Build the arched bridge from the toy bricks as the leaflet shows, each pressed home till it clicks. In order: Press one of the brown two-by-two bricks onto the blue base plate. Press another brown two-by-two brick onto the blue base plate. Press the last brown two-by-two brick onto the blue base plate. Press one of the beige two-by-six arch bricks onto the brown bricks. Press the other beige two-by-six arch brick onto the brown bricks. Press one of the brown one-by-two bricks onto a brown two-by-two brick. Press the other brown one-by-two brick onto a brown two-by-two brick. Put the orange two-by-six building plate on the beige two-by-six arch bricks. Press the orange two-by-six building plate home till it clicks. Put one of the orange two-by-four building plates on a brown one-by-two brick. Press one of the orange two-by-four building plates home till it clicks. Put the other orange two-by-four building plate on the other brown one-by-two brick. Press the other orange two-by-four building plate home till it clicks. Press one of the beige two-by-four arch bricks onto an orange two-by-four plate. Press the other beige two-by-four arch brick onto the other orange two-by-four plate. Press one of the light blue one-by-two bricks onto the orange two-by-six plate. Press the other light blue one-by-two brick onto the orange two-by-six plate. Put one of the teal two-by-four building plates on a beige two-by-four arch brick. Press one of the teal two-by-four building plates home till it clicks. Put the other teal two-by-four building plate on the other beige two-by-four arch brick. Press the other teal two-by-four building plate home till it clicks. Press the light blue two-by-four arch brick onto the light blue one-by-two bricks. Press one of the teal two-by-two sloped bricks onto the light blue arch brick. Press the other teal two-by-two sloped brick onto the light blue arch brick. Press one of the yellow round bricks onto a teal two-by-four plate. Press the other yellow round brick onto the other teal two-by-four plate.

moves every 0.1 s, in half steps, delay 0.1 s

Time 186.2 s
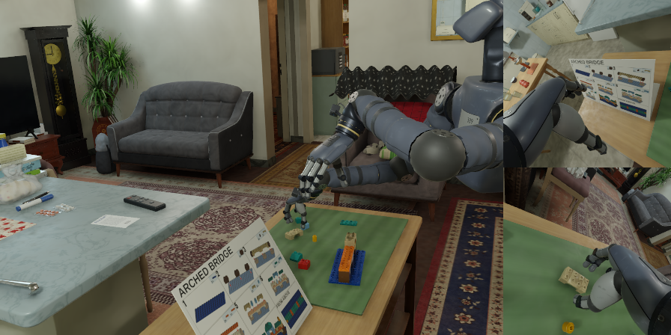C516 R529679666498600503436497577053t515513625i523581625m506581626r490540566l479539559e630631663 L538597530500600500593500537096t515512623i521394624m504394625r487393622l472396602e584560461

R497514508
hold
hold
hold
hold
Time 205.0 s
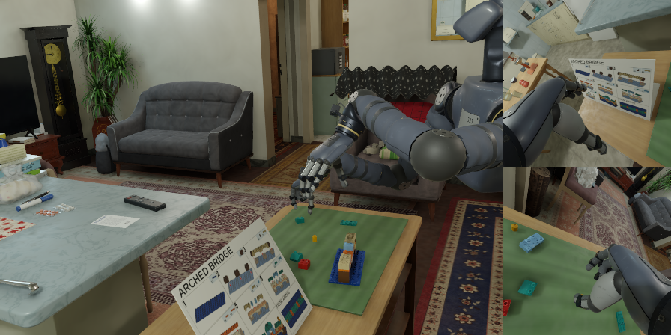C516 R534654640501600500432501573032t515514624i515579625m506544574r490540566l479539560e624634651 L538597530500600500593500537096t515512623i521394624m504394625r487393622l472396602e585560461

R502500498 L504500498 B500500540
B500500553
L505502495 B500500562
R502500496 B500500567
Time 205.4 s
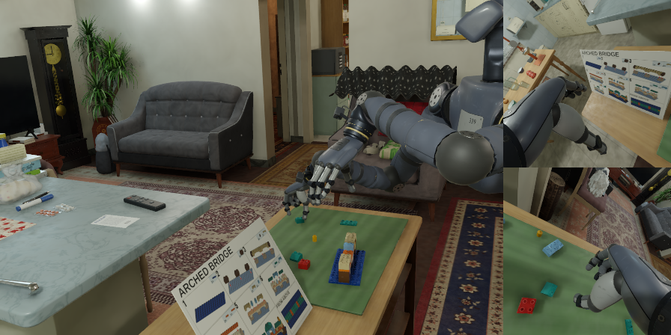C516 R526654625500600500424501565032t515514624i515579625m506544574r490540566l479539560e615634645 L542597515500600500588500547096t515512623i521394624m504394625r487393622l472396602e596560452

B500500568
B500500564
B501500556
B501500544
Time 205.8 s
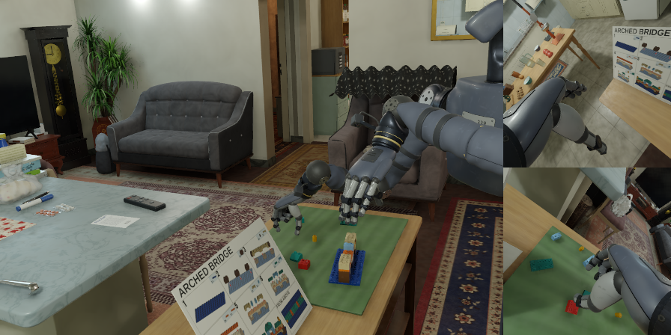C516 R517654593501600500413500548032t515514624i515579625m506544574r490540566l479539560e599634632 L555597489500600500577500564096t515512623i521394624m504394625r487393622l472396602e620560439

R502502504 B500500529
R501502506 L501500506 B500500512
R503500508 L501498508
hold
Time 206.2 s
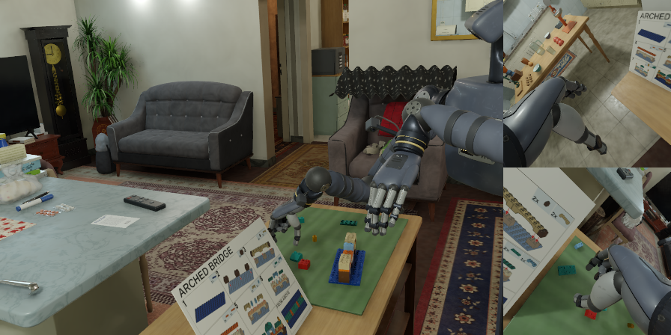C516 R515654578501600500408500540032t515514624i515579625m506544574r490540566l479539560e593634624 L562597478500600500570500571096t515512623i521394624m504394625r487393622l472396602e633560434

hold
hold
hold
hold
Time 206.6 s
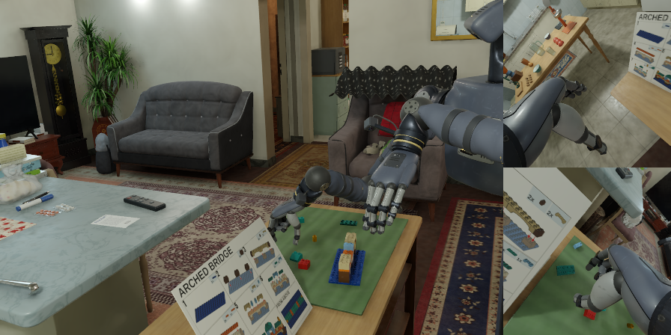C516 R515654579501600500408501540032t515514624i515579625m506544574r490540566l479539560e593634625 L562597479500600500571500571096t515512623i521394624m504394625r487393622l472396602e632560434

hold
R491514521496506502500t500499500i500502500
R477528544491512505500
R460538566487518508500
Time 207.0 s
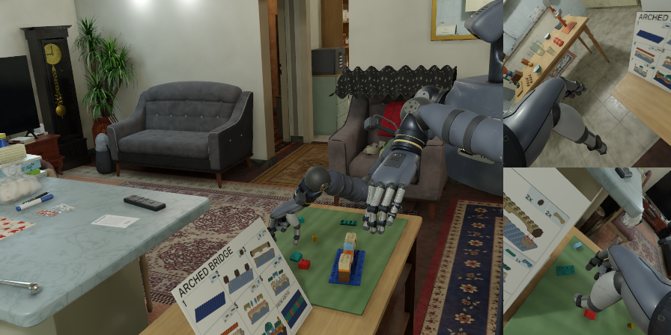C516 R514655581500600499409501542033t515514624i515579625m506544574r490540566l479539560e594635626 L562597479500600500571500571096t515512623i521394624m504394625r487393622l472396602e632560434

R444544582484524512500
R427552584482530518500
R411554572481534520500
R400556542481536522500
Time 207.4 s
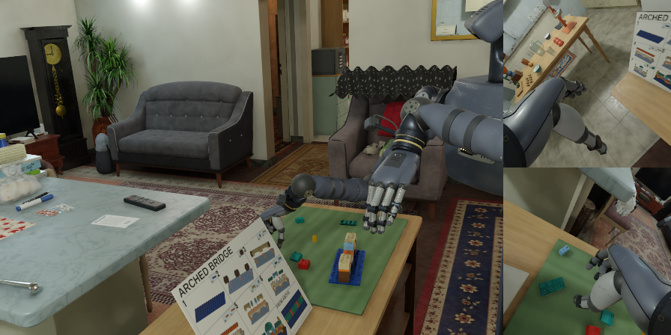C516 R501664597490599488418499557034t515513624i515581625m506544574r490540566l479539560e597635630 L562596480500600500571500571096t515512623i521394624m504394625r487393622l472396602e632560434

R398554510483534524500e436472430
R413550484485530522500e431466419
R431542472490524519500e434460415 L504502500
R457534473494516513500
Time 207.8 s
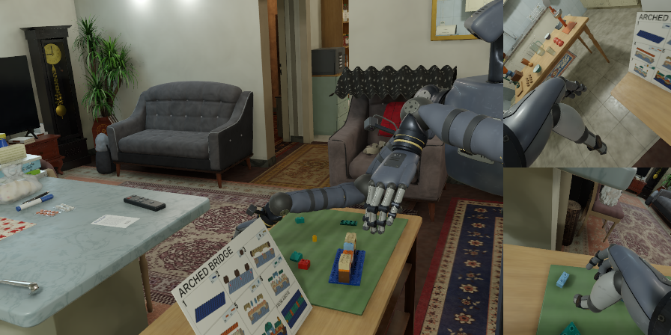C516 R478676601472594480435496576034t515513624i515581625m506544574r490540566l479539560e588632620 L561597479500600500570500571096t515512623i521394624m504394625r487393622l472396602e632560434

R480522481497510508500
R495510491
R502502498
R504498500500500502500
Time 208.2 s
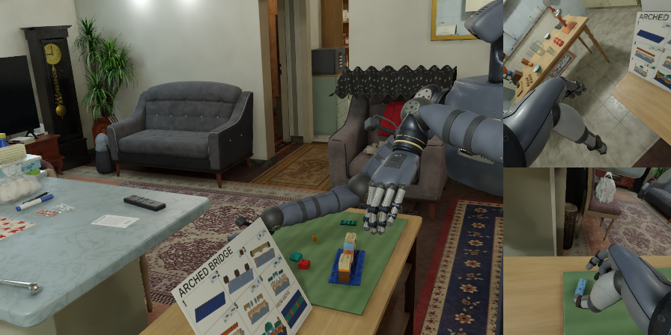C516 R471682596465592480442495581034t515513624i515581625m506544574r490540566l479539560e583628612 L562597479500600500571500571096t515512623i521394624m504394625r487393622l472396602e632560434

hold
R504500500t500505500i500496500
R506508499500498500500i500495500
R508518497500496500500t500505500i500495500
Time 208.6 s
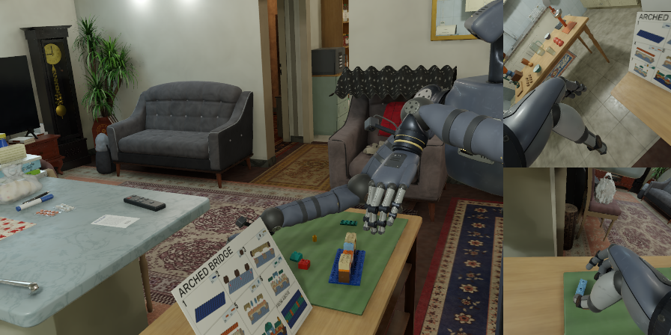C516 R471682596464591480442495581033t515514624i515580625m506544574r490540566l479539560e583628612 L562597479500600500571500571096t515512623i521394624m504394625r487393622l472396602e632560434

R508524499t500504500i500495500
R506524501t500504500i500495500
R506516501t500504500i500495500
R506510501t500504500i500495500
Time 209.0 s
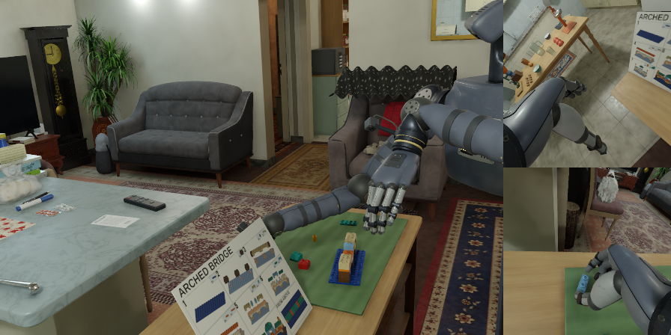C516 R471687596465591480440495580024t515520624i515574625m506544574r490540566l479539560e582628611 L562597479500600500571500571096t515512623i521394624m504394625r487393622l472396602e632560434

Rt500504500i500495500
R508500503t500504500i500495500
Rt500504500i500495500
Rt500503499
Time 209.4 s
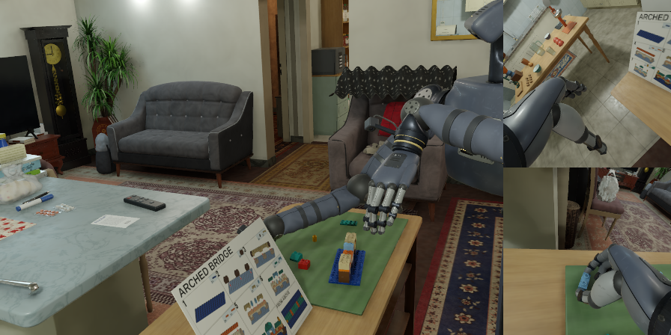C516 R471689595465591480440495580017t515524624i515569626m506544574r490540566l479539560e582628610 L562597479500600500571500571096t515512623i521394624m504394625r487393622l472396602e632560434

Rt501511497i502489497m500500498r500500498l500500498
Rt501519495i503481494m500500497r500500497
Rt501521494i503479493m500500497l501500497
Rt502522494i503479493m500500497r500500497
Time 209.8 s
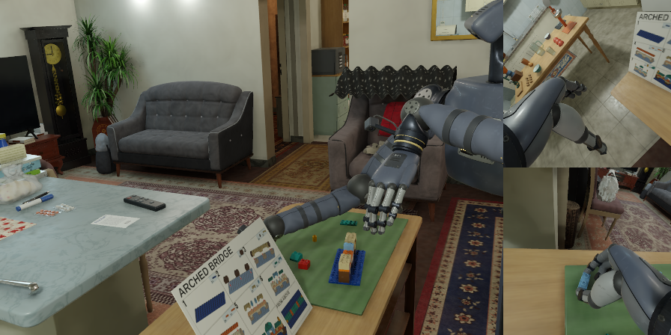C516 R472689596465591480440495580015t515525624i515567625m506544572r490540564l479539558e582628610 L562597479500600500571500571096t515512623i521394624m504394625r487393622l472396602e632560434

R508496503m500500497r500500497l501501497
R523486507500496502500m500500497
R545474513498492502500m500500497r500500497l500500498
R568466518498486500500m500500497l500500498
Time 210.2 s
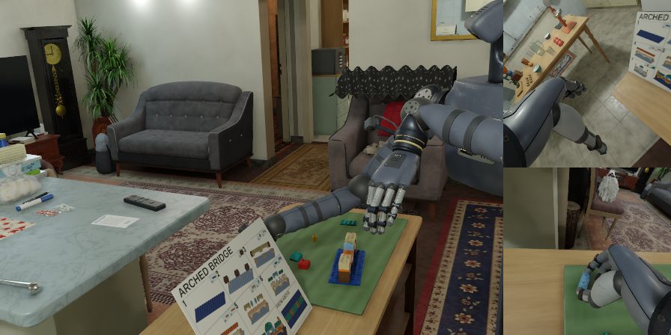C516 R473687596465591479439494579014t515526624i515566625m507544569r490540561l479540555e585630612 L562597479500600500571500571096t515512623i521394624m504394625r487393622l472396602e632560434

R586462520500482500500m500500497r500501497l500500498
R604462521500480500500e570526573
R616460520500478500500m500500497l500501498e575516581
R625460515500476500500m500501498r499501498e579506580
